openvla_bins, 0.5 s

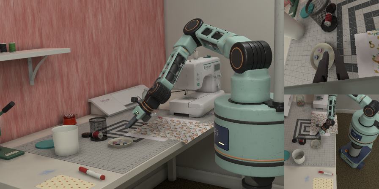R -72 157 1714, -66 71 25, 41 6 91, 14. Camera 525, -5 -98 -18

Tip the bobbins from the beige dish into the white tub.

130 136 128 130 123 139 46
